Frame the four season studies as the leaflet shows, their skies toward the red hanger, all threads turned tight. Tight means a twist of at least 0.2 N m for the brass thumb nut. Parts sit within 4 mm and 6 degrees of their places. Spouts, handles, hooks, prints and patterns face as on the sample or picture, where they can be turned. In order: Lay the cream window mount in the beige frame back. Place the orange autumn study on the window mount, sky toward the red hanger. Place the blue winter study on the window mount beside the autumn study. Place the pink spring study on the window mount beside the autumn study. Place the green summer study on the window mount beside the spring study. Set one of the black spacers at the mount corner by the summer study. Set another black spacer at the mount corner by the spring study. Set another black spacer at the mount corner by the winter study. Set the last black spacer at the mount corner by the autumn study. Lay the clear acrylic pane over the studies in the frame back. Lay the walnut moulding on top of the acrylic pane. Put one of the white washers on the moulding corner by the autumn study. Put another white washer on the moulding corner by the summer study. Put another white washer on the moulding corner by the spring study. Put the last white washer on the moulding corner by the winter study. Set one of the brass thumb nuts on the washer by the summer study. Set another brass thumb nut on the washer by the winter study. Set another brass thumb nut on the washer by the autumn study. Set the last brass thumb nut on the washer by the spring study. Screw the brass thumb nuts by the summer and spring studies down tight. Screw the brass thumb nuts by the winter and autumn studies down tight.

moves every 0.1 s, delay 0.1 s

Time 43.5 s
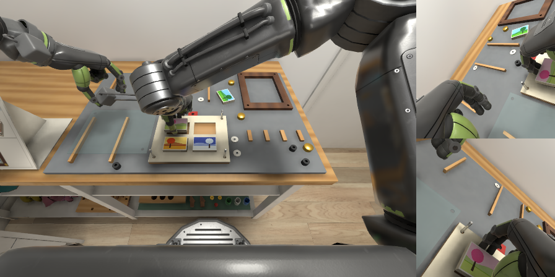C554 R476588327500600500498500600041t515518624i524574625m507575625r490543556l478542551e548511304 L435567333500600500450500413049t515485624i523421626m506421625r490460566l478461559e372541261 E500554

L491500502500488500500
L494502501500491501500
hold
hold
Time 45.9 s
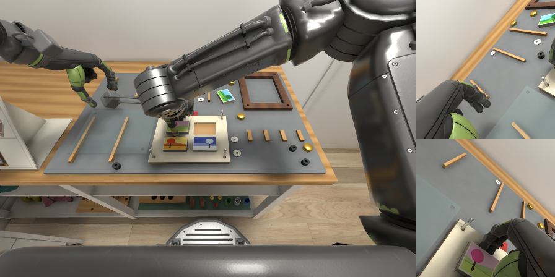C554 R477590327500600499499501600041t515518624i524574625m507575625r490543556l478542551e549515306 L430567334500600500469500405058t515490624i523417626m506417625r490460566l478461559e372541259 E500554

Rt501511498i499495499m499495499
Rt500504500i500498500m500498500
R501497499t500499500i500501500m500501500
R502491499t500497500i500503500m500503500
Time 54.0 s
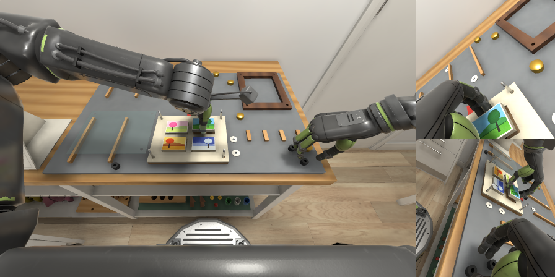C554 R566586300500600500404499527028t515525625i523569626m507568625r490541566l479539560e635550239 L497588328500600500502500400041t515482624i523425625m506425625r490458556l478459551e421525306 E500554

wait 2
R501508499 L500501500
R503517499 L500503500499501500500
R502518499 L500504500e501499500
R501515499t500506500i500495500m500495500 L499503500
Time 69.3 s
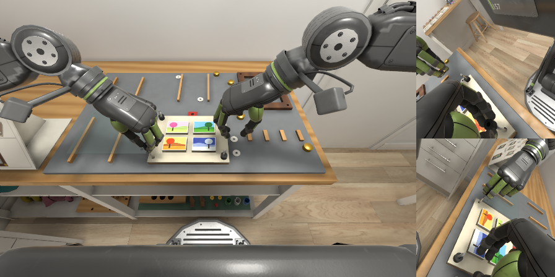C554 R516572307500600500401500511023t515528624i524565625m506566626r490541562l478540557e612520283 L462579302499600500403500523008t516465624i524441625m505443625r490459558l479459553e377538272 E500554

R518486519501519500500r500500502
R520489519501519500500r500500502
R521491520500519499500e507495487 Lt499490497r500498499l500499499
R521493520500519499500e505495489
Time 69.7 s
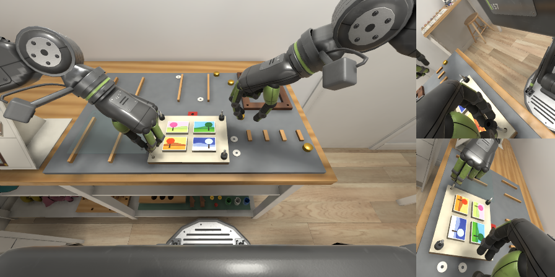C554 R525565316500600500409500542022t515528624i524565625m506566626r490541565l479539559e616519276 L463580302500600500403500525008t516465624i524441625m505443625r490458556l478459552e378538273 E500554

R521496521501519500500e505497489
R522498521501519500500
R522499520500519499500
R521500520500519499500 L500499500
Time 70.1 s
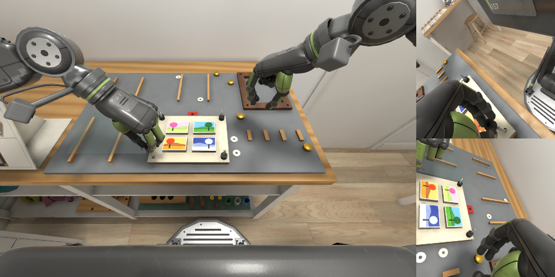C554 R533564324500600500423500563022t515528624i524565625m506566626r490541566l479539559e618518272 L463580302500600500403500525008t515465624i524441625m505443625r490457555l478458551e378538273 E500554

R520503520501519499500
R518505518501517499500
R513505513501513500500
R509505508501509500500
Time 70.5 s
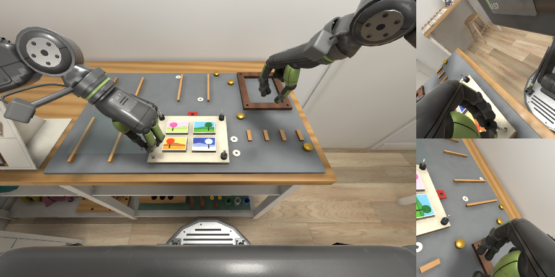C554 R543566334500600500445500583022t515528624i524565625m506566626r490541566l479539559e619518270 L463580302500600500403500525008t515465624i524441625m505443625r490457555l478458551e378538273 E500554

R505503503500505500500
hold
hold
R499499499
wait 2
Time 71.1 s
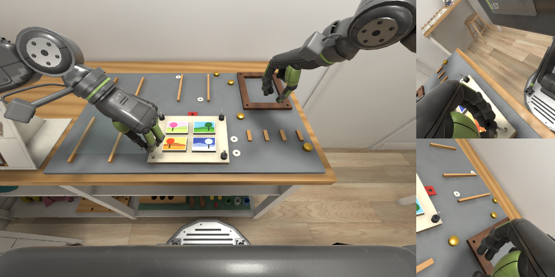C554 R545567335500600500450500587022t515528624i524565625m506566626r490541566l479539559e619518270 L463580302500600500403500525008t515465624i524441625m505443625r490457555l478458551e378538273 E500554

R499499499
L499499499
hold
hold
hold
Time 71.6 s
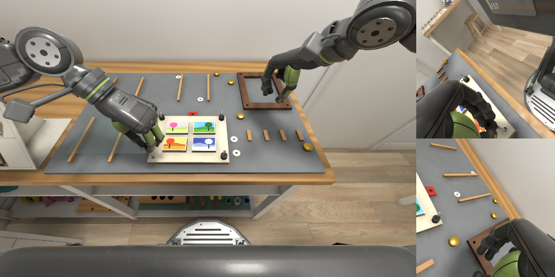C554 R544567335500600500450500587022t515528624i524565625m506566626r490541566l479539559e619518271 L463580302500600500403500525008t515465624i524441625m505443625r490457555l478458551e378539273 E500554

L501500498
L501501498
L500502499
L500502499
L500504499
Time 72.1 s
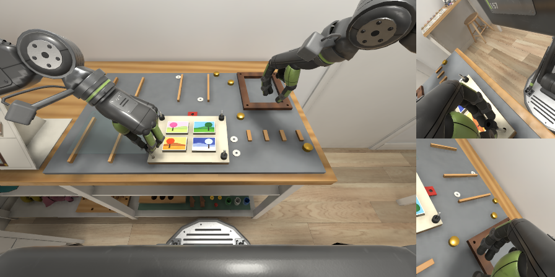C554 R544567335500600500450500587022t515528624i524565625m506566626r490541566l479539559e619518271 L463581302500600500403500525008t515465624i524441625m505443625r490457555l478458551e377539273 E500554

L500505499
L500508499
L500510499
L500512499t498490497i499505498m501506497
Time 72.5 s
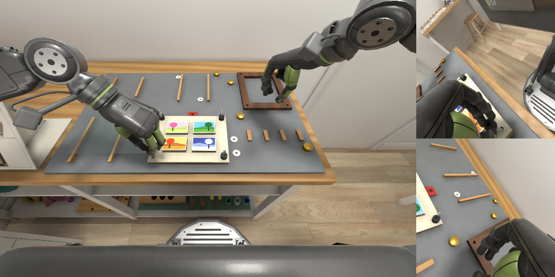C554 R544567335500600500450500587022t515528624i524565625m506566626r490541566l479539559e619518271 L463584302500600500403500525008t515465624i524441625m505443625r490457555l478458551e377540273 E500554

L500513499
L500512499
L500510499
L500505499
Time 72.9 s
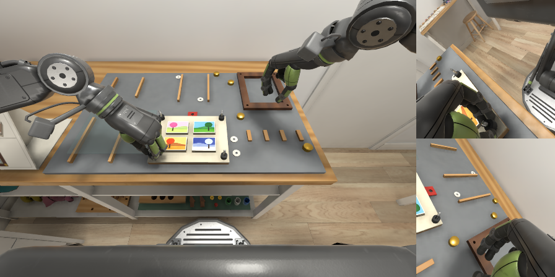C554 R544567335500600500450500587022t515528624i524565625m506566626r490541566l479539559e619518270 L463589302499600500403499525009t514466624i524442625m507442625r490457555l478458551e377542273 E500554

L500502500t500492497i499503499m499505498e499498499
Lt500497499i500501499m500502499e499497499
Lt500501500i500499500m500499500
L500494499500499500500t500503500i500497500m501497500
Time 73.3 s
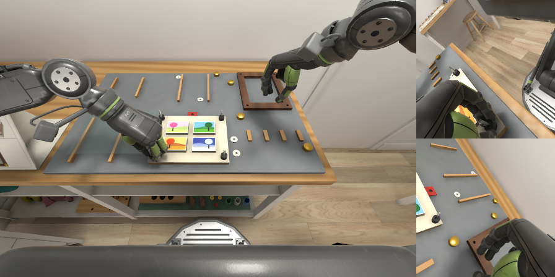C554 R544567335500600500450500587022t515528624i524565625m506566626r490541566l479539559e619518271 L463591302500600500403500525010t514467624i524441624m506442625r490457555l478458551e377542273 E500554

L500488499500498500500t500505500i500495500m500495500
L499483500500493500500
L499481501500489500500i500498500m500495500r500501502l500501501
L497479502500485500500i500499501m500497500r500502504l500501503
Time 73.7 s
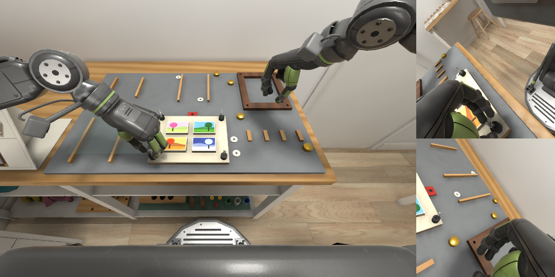C554 R544567335500600500450500587022t515528624i524565625m506566626r490541566l479539559e619518270 L463586302500600500402500518019t514471624i524436624m507437625r490457555l478458551e377541272 E500554

L495477504500483500500t501500500i500499501r500504505l500502503
L493476506500482500500r500502506l501502506
L491478508500482500500l501501504
L489480511500482500500i500499500r500501503
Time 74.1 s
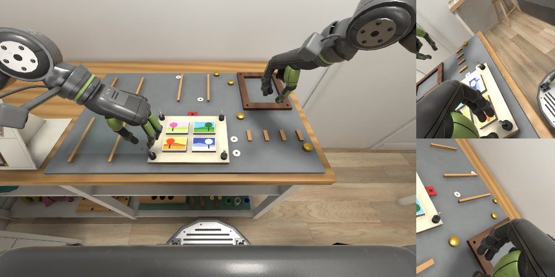C554 R544567335500600500450500587022t515528624i524565625m506566626r490541566l479539559e619518271 L461577304500600500400500496021t515472624i524435625m507435625r490460561l478460554e374539267 E500554

L487482513500482500500r500500502l500500502
L486485514500482501500r500500502e496495489
L485487514501482501500e497496490
L484489515501482500500r500500502l501500501e497498490
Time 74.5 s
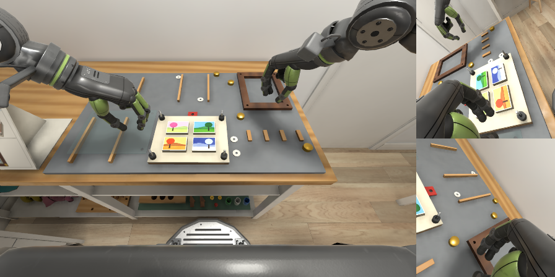C554 R544567335500600500450500587022t515528624i524565625m506566626r490541566l479539559e619518271 L454569310500600500406500466022t515472624i524435625m507435625r490460565l478461558e373537262 E500554

L483490516500482500500
L483492517500482500500
L483494517500482501500
L483496517500482501500
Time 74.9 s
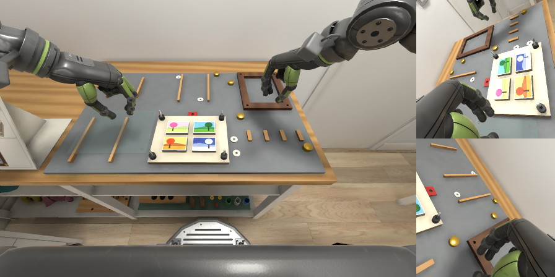C554 R544567335500600500450500587022t515528624i524565625m506566626r490541566l479539559e619518271 L447566317500600500418500442022t515472624i524435625m507435625r490460566l479461559e372537258 E500554

L483497517500482500500
L483498517501482500500
L482499517501482501500
L483500517500482501500
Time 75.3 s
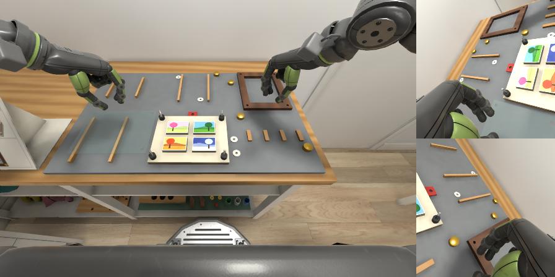C554 R544567335500600500450500587022t515528624i524565625m506566626r490541566l479539559e619518271 L439565325500600500437500422022t515472624i524435625m507435625r490460566l479461559e371537257 E500554

L483502516500482500500
L484504515500483500500
L486504514500485501500
L490504510501488501500
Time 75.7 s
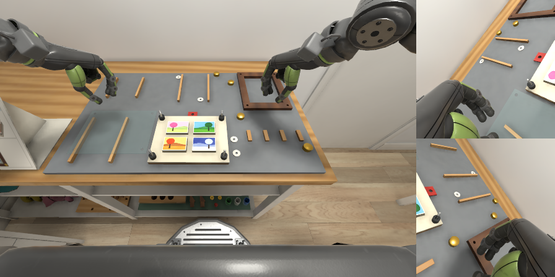C554 R544567335500600500450500587022t515528624i524565625m506566626r490541566l479539559e619518271 L432566332500600499459500409022t515472624i524435625m507435625r490460566l479461559e371537257 E500554

L494504506501492500500
L497503502500496500500
R500499499
hold
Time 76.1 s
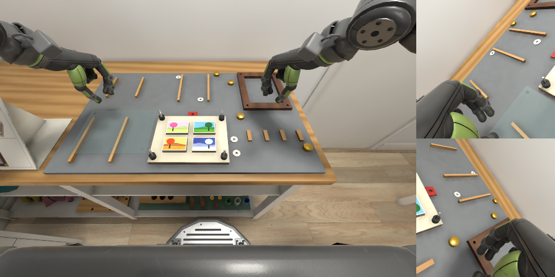C554 R544567335500600500450500587022t515528624i524565625m506566626r490541566l479539559e619518271 L429568335500600500469500405022t515472624i524435625m507435625r490460566l479461559e371538258 E500554

hold
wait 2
R500496499e499493499 L500495500e500494499
R500490499e499488499 L500490500e500488499
R500484499e499483500 L501483499e500483499
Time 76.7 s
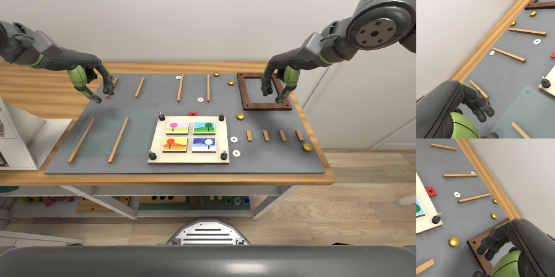C554 R544567335500600500450500587022t515528624i524565625m506566626r490541566l479539559e619518270 L429568335500600500469500405022t515472624i524435625m507435625r490460566l479461559e371538258 E500554

R501479500e500480500 L501479499e500480500
R501474500e500477500 L501473499e500477500
R501473499e500477500 L500472499e500477500
R500475499e500477500 L500474499e500477500
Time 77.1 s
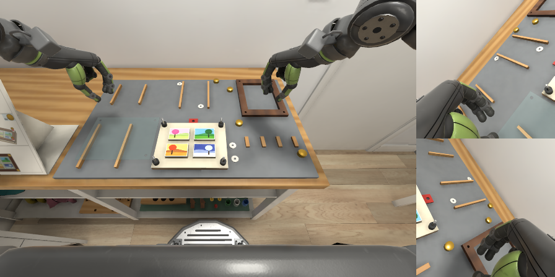C554 R544566335500600500450500587022t515528624i524565625m506566626r490541566l479539559e619518270 L429567334500600500469500405022t515472624i524435625m507435625r490460566l479461559e371538258 E500554

R500475499e499477500 L500475500e500477500
R500478499e500479500 L500478500e500479500
R501479499e500479500 L500479499e500480499
R501479499e500479500 L501479499e500479499
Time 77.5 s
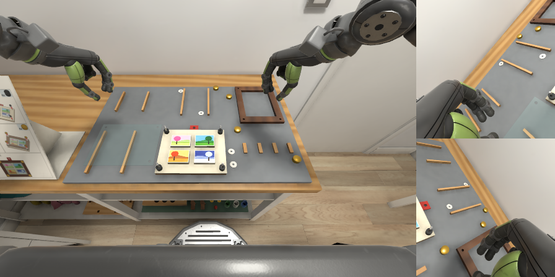C554 R544565335500600500450500587022t515528624i524565625m506566626r490541566l479539559e619517270 L429566335500600500469500405022t515472624i524435625m507435625r490460566l479461559e372536258 E500554

R500478499e500479500 L501478499e500479499
R500479499e500480501 L501479499e500480499
R500479499e500479500 L500479498e500480499
R501479499e500480500 L500479498e500480499
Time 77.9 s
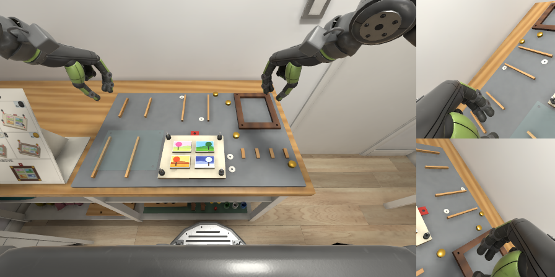C554 R544565335500600500450500587022t515528624i524565625m506566626r490541566l479539559e619518270 L429566335500600500469500405022t515472624i524435625m507435625r490460566l479461559e372537258 E500554

R501480498e500480500 L500480499e500481500
R501480498e500480500 L501480499e500480500
R500482499e500480501 L501482499e500481499
R500486499e500483502 L501486499e499483499
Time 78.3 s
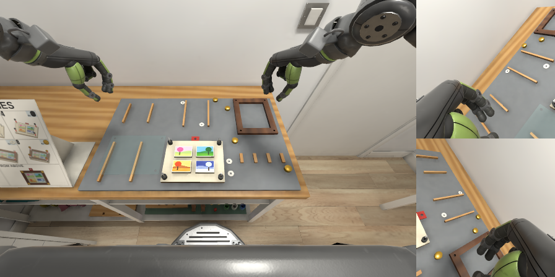C554 R544566335500600500450500587022t515528624i524565625m506566626r490541566l479539559e619518270 L429566335500600500469500405022t515472624i524435625m507435625r490460566l479461559e372537257 E500554

L500493499
R501498499
hold
hold
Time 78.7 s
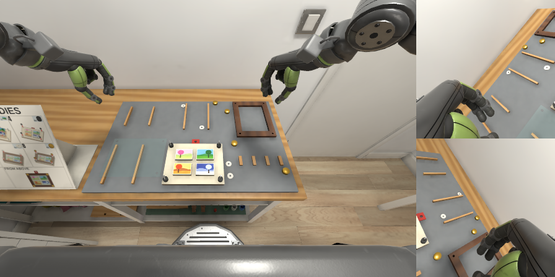C554 R544568335500600500450500587022t515528624i524565625m506566626r490541566l479539559e619517270 L429568334500600500469500405022t515472624i524435625m507435625r490460566l479461559e371537257 E500554

hold
hold
B505504500
B513512501
B519517502
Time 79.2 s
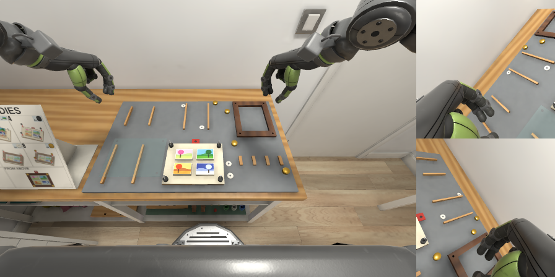C554 R544567335500600500450500587022t515528624i524565625m506566626r490541566l479539559e618517271 L429568335500600500469500405022t515472624i524435625m507435625r490460566l479461559e371537258 E500554

B516515502
hold
hold
hold
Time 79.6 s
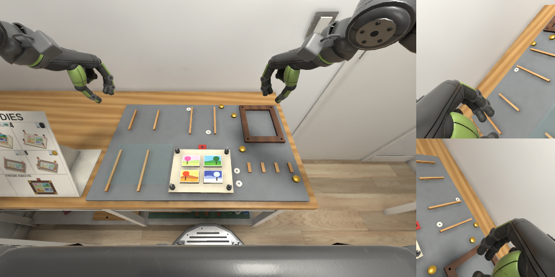C555 R544568335501600499450501587022t515528624i524565625m506566626r490541566l479539559e621517268 L430569334501600499469499405022t515472624i524435625m507435625r490460566l479461559e373537255 E500554

hold
hold
hold
hold
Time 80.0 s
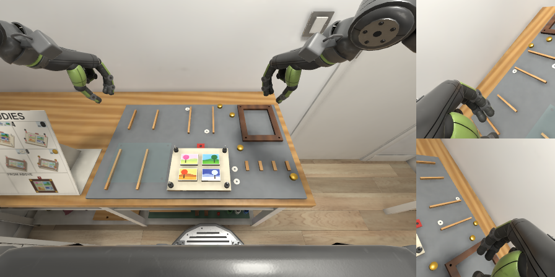C554 R544567335500600500450500587022t515528624i524565625m506566626r490541566l479539559e618517271 L429567335500600500469500405022t515472624i524435625m507435625r490460566l479461559e370537258 E500554

hold
hold
hold
hold
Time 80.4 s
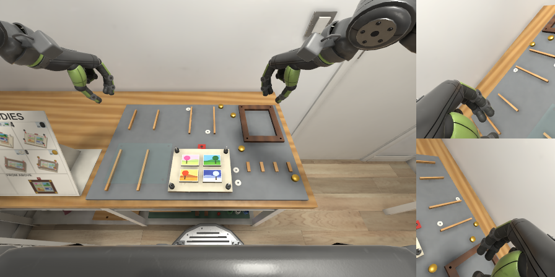C554 R544567335500600500450500587022t515528624i524565625m506566626r490541566l479539559e619517270 L429568334500600500469500405022t515472624i524435625m507435625r490460566l479461559e372537257 E500554

Lt500506502i499492502m499505497
R500500500 L500500501t500519503i497478503m498518482
L500500500t500532501i495468500m499522464
Lt500534497i495469496m501515457
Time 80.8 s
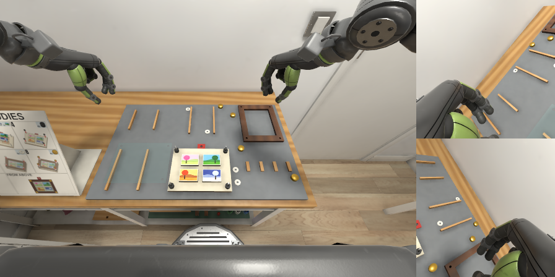C554 R544567335500600500450500587022t515528624i524565625m506566626r490541566l479539559e619517270 L429568335500600500469500405029t515478626i523426628m505442620r490460566l479461559e371537257 E500554

Li494480495m501504472
Lm501501487
Li497497499m500500495
Lm500500495
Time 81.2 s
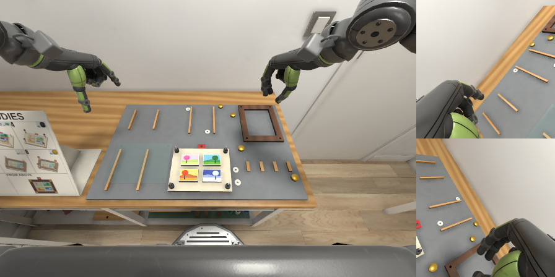C554 R544567335500600500450500587022t515528624i524565625m506566626r490541566l479539559e619517270 L429568335500600500469500405070t515511623i516395624m506457579r490460566l479461559e371537257 E500554

hold
hold
Rt500499500i499501500
Rt500493501i499509502m499493495
Rt500479502i497523502m499482480
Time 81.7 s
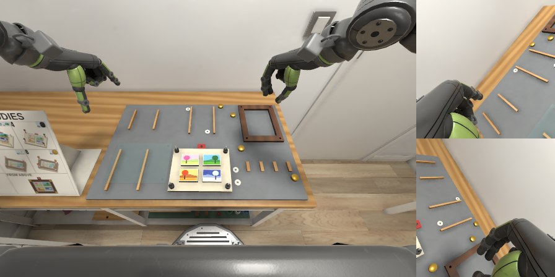C554 R544567335500600500450500587023t515528624i524566625m506566626r490541566l479539559e619517270 L429568335500600500469500405071t515512623i515394624m506457574r490460566l479461559e371537257 E500554

Rt500467500i496532500m499480465
Rt501468498i493530497m499488460
Rt500478497i494519496m501495470
Ri495508497m501498486
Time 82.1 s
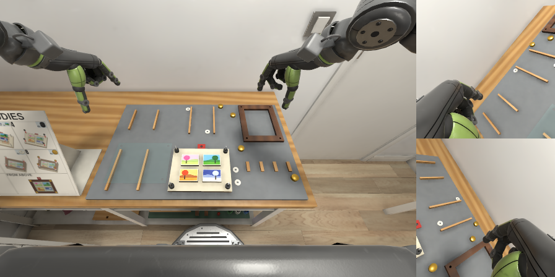C554 R544567335500600500450500587058t515498625i520597626m505545591r490541566l479539559e619517270 L429568335500600500469500405071t515512623i515394624m506457574r490460566l479461559e371537257 E500554

Rt500496499m501499493
hold
Ri500501500
hold
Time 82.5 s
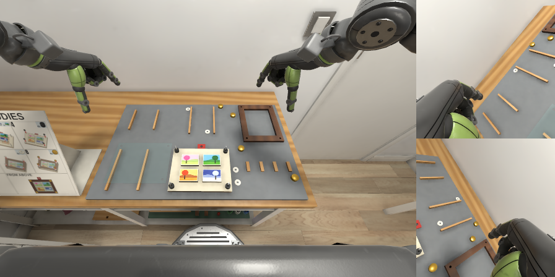C554 R544567335500600500450500587071t515488623i515605624m506543576r490541566l479539559e619517270 L429568335500600500469500405071t515512623i515394624m506457574r490460566l479461559e371537257 E500554

R497500498t500509501i500484501 L500502499t500486502i500509502
R490504496t500511501i500487501 L501510499500502500500t501484500i500512502
R481509493501499500500t500513501i500488500 L501521500499504501500t500486498i500512501
R470515489501498501500t500510497i500489489 L500533502498506501500t500491493i500511494
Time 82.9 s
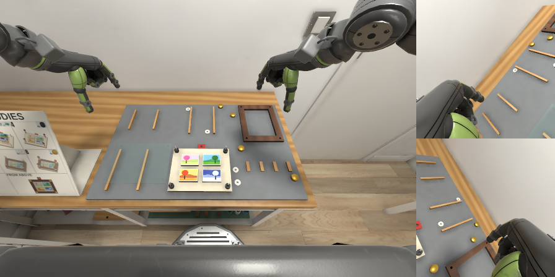C554 R542568335500600500450500587058t515495624i515593625m506544574r490541566l479539559e618517271 L429570335500600500468500405057t515501625i515402626m506457574r490460566l479461559e371538257 E500554

R462519487501498501500t500511491i501486483 L500542502498508501500t501489486i500511489
R457521485501498501500t500513483i501489484e473487525 L500549502499508501500t501489485i501513483
R455521484502498501500t500510485i501491492e468487527 L501551502499508501500t501488488i501511487
R454522483502498502500t501511490i501490498e464492530 L501552502498509501500t501488495i501510493
